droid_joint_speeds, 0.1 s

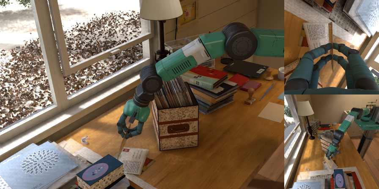R joints -43 75 44 -10 38 21, 643 501 132, 36 20 -91, 80 43 41, 0, tips 18 -5 145, 18 6 146, -18 7 146, -18 -4 146. Torso joints 868. Camera -115 1196 851, 61 -63 -48, -75 -66 -7

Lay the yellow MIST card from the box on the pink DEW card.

[-0.01, 0.19, -0.14, -0.02, -0.05, 0.02, 1.00, 0.000, 0.000, 0.000, 0.000, 0.000, 0.000, 0.000, 0.000, 0.000, 0.000, 0.000, 0.000, 0.001]
